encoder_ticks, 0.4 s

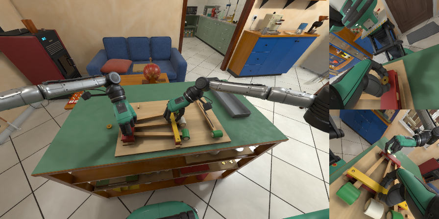R joints 93 50 -100 94 122 -52 -63, 491 -114 56, 0 5 -100, -1 100 5, 18, tips 15 30 124, 24 63 125, 6 63 125, -10 43 56, -22 42 51. L joints 97 30 -104 76 129 -92 -118, 451 108 65, -4 -3 -100, 93 36 -5, 18, tips 16 -29 124, 24 -62 125, 7 -64 125, -10 -43 56, -22 -42 51. Torso joints 231. Base. Head -8 37. Camera 146 -12 485, 70 -11 -71, -14 -99 2
3106,2622,909,3113,3436,1454,1330,18,15,30,124,24,63,125,6,63,125,-10,43,56,-22,42,51,3151,2391,861,2909,3518,996,707,18,16,-29,124,24,-62,125,7,-64,125,-10,-43,56,-22,-42,51,231,0,0,2048,1956,2469

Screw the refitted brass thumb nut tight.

3103,2622,909,3111,3438,1456,1326,3,16,40,122,24,59,124,6,59,123,-10,44,56,-21,41,51,3166,2323,833,2864,3486,918,583,4,16,-45,119,23,-56,124,6,-57,123,-11,-42,56,-21,-42,51,231,0,0,2048,1955,2469
